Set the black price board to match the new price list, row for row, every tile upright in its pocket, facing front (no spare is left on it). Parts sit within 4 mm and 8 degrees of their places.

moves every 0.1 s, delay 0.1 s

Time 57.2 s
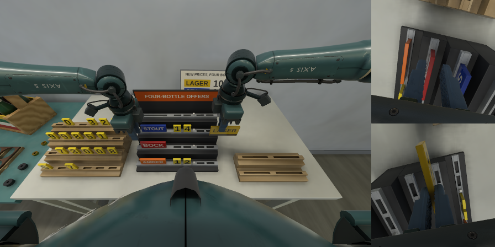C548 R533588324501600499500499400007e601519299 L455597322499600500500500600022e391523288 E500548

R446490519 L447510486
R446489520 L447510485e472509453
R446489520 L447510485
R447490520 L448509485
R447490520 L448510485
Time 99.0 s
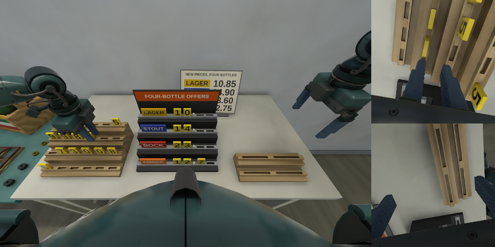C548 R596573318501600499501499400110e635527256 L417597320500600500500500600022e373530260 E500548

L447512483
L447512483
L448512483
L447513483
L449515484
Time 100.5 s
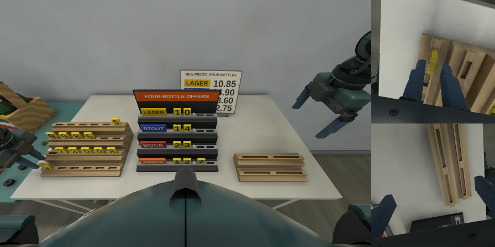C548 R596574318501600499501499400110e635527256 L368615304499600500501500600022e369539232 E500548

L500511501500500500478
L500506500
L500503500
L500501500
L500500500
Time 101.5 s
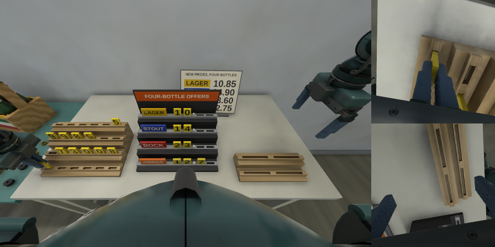C548 R597574318501600499501499400110e635527256 L368616304499600500500500600007e369538232 E500548

L537468505e500500502
L549479506e500497511
L555489507e499495518
L558494507
L559495507
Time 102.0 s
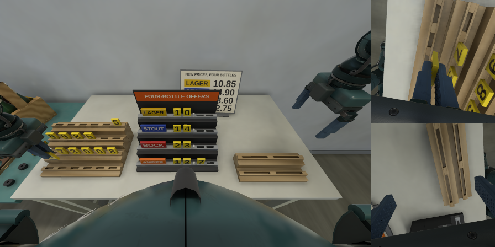C548 R596574318501600499501499400110e635527256 L384603306499600500500500600007e368538234 E500548

L559495508
L558495507
L558495507
L558495507e514484548
L558495507
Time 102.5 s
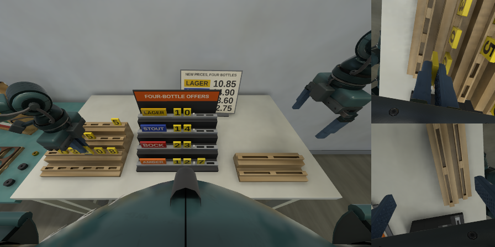C548 R596574318501600499501499400110e635527256 L418599310499600500500500600007e371533254 E500548

L557494507
L557495507
L558495507
L558494507e537488547
L558494508e541488544
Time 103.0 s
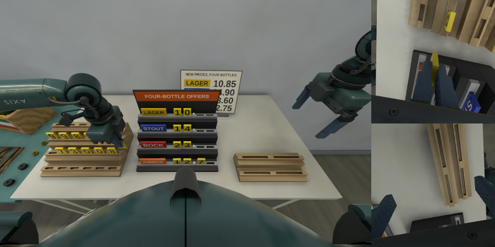C548 R596574318501600499501499400110e635527256 L446597314499600500500500600007e384526281 E500548

L557494508e545490540
L557495507e547494536
L557495507e548495531
L558495507
L557494507
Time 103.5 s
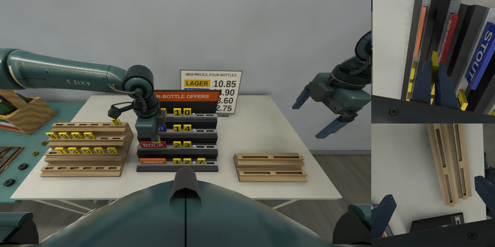C548 R596574318501600499501499400110e635527256 L479594318499600500500500600007e409521302 E500548

L558495507
L558498507
L555504507
L544519506
L531534504
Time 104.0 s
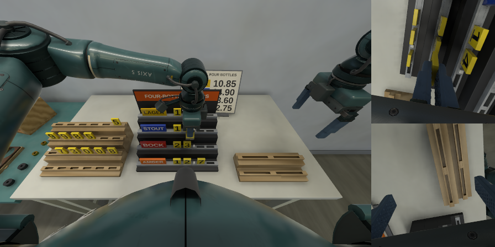C548 R596573318501600499501499400110e635527256 L509592322498600500500500600007e437522311 E500548

L516535502
L505525501
L499513501
hold
hold
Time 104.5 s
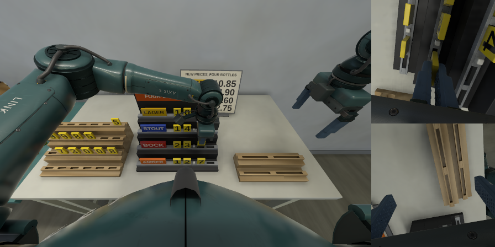C548 R596573318501600499501499400110e635527256 L518606323499600501500500600007e447530313 E500548

L500500500
hold
L500501500
L500503500
L500507500
L500510500
L500509500
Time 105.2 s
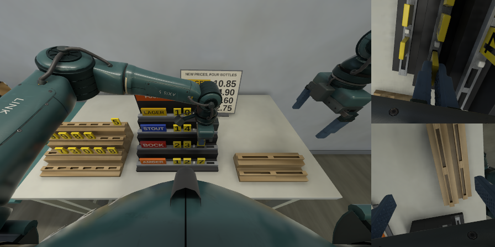C548 R596573318501600499501499400110e635527256 L518607323499600501500499600007e447531313 E500548

L500507500
L500504500
hold
hold
L500500500500500500510
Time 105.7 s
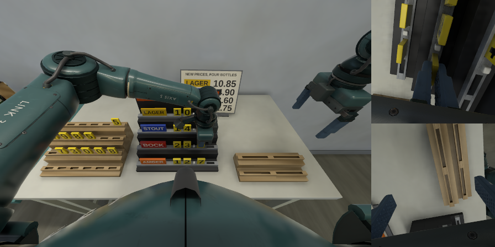C548 R596573318501600499501499400110e635527256 L518610323499600501500499600007e447533313 E500548

L500500500500500500509
hold
hold
L500499500
L500496500
L498491500e499492500
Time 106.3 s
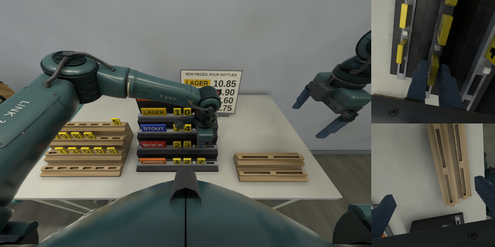C548 R596573318501600499501499400110e635527256 L518610323499600501500499600016e447533313 E500548

L492482501e490486499
L482477501e479483498
L465481502
L452488503
L444495503
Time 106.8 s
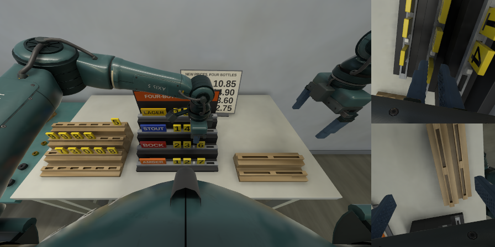C548 R596574318501600499501499400110e635527256 L510602323499600501500499600016e439527312 E500548

L443497503
L444498503
L444498503
L444498503e453497475
L443498503e456497472
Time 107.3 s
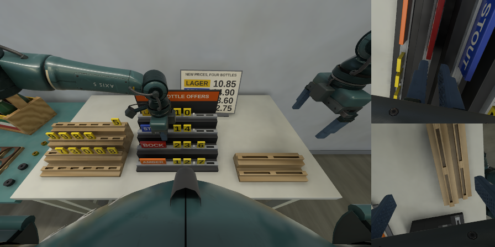C548 R596574318501600499501499400110e635527256 L480600325499600501500499600016e411525304 E500548

L443498504e457500469
L444498503500500500506e461501467
L444498503
L443498503
L443497504
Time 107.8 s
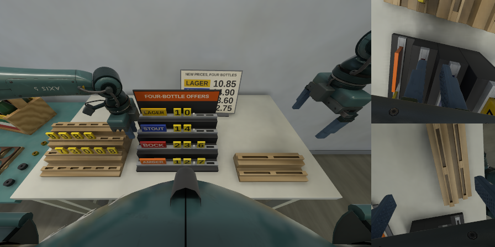C548 R597574318501600499501499400110e635527256 L453599326500600500500500600020e389525287 E500548

L443497504
L443498503
L443498503e484502470
L443498503e487503473
L444497504
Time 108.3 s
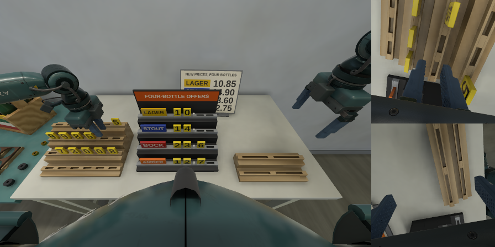C548 R597573318501600499501499400110e635527256 L420598328500600500500500600022e376528268 E500548

L443498503
L444498503
L446501503
L451504503
L465508502
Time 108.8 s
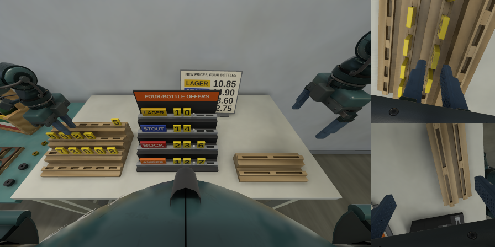C548 R596574318501600499501499400110e635527256 L393597329500600500500500600022e372532257 E500548

L482509502
L493506501
hold
hold
hold
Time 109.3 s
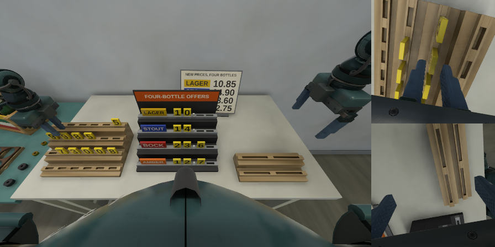C548 R596574318501600499501499400110e635527256 L380600330500600500500500600022e371533256 E500548

L501509500
L500517500
L500517500
L500511501500500500478
L500506500
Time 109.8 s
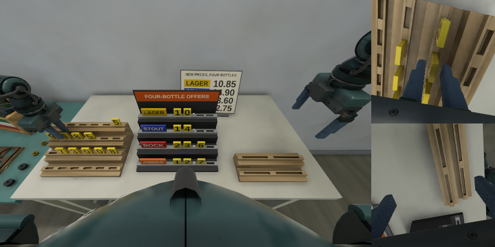C548 R597574318501600499501499400110e635527256 L381606330500600500500500600020e372534257 E500548

L500504500
hold
L500501500
L500498500
L500492500
L500480500
